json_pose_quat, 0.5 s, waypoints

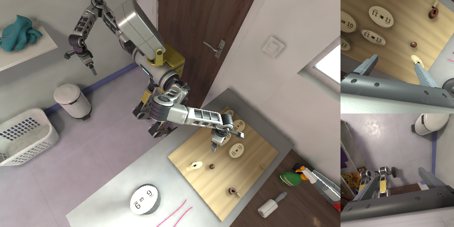R 327 -332 962, 0 0 -100, 0 -100 0, 110. L 59 552 989, -5 19 -98, 97 25 0, 99. Base. Camera 477 542 1827, -35 -30 -89, -75 66 8
{"right": {"position": [0.327, -0.332, 0.962], "rotation": [0.000, -1.000, 0.000, 0.000], "gripper": 0.110}, "left": {"position": [0.059, 0.552, 0.989], "rotation": [0.079, -0.607, -0.788, -0.061], "gripper": 0.099}, "base": [0.000, 0.000, 0.000]}

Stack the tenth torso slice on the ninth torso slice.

{"left": {"position": [-0.064, 0.562, 0.944], "rotation": [0.180, -0.349, -0.917, -0.064]}}
